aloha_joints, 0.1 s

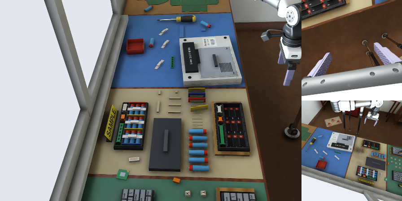R joints 6 91 -84 120 -86 95 -66, 488 335 946, 0 0 -100, 0 -100 0, 110. Torso joints 647. Base. Camera 788 1252 1679, 15 -71 -69, -99 -13 -8
[0.113, 1.591, -1.463, 2.102, -1.499, 1.654, -1.149, 1.00, 0.647, 0.000, 0.000, 0.000]

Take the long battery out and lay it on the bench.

[0.111, 1.592, -1.462, 2.103, -1.498, 1.655, -1.146, 1.00, 0.647, 0.033, -0.015, 0.042]
